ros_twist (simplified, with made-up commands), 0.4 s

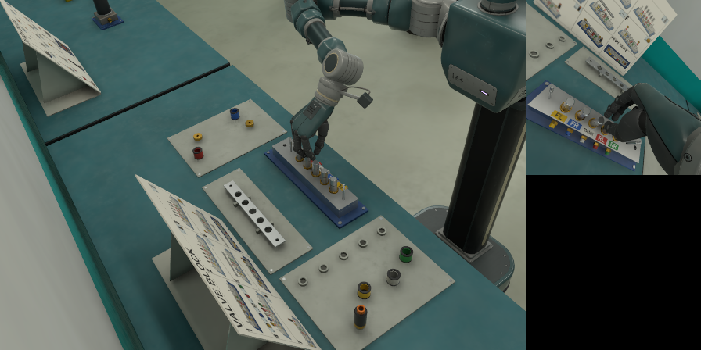R 454 -139 909, 0 0 -100, 100 0 0, 4, tips 15 35 124, 24 53 125, 6 56 125, -10 41 66, -21 39 59. Base. Camera 957 577 1733, -31 -63 -71, -84 54 -11

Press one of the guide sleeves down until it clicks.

twist: {linear: {x: 0.001, y: -0.120, z: -0.010}, angular: {x: 0.00, y: 0.00, z: 0.00}}
gripper: {position: 0.000}
thumb: {thumb_x: 0.000, thumb_y: 0.014, thumb_z: 0.000}
index: {index_x: 0.000, index_y: 0.000, index_z: 0.000}
middle: {middle_x: 0.000, middle_y: -0.008, middle_z: 0.000}
ring: {ring_x: 0.000, ring_y: 0.000, ring_z: 0.000}
little: {little_x: 0.000, little_y: 0.000, little_z: 0.000}
cmd_vel: {linear: {x: 0.000, y: 0.000}, angular: {z: 0.000}}
